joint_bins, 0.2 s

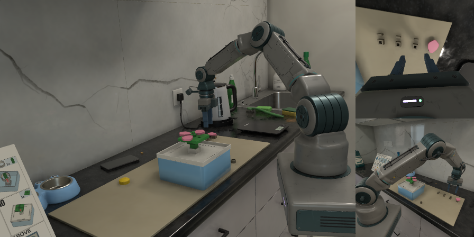R joints 69 51 30 75 -27 61 -23, 443 -486 100, -1 1 -100, -21 -98 -1, 50. Torso joints 554. Base. Camera 260 975 506, 21 -95 -25, -98 -20 -7

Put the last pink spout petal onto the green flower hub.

125 146 118 95 132 138 138 115 128 128 128 128
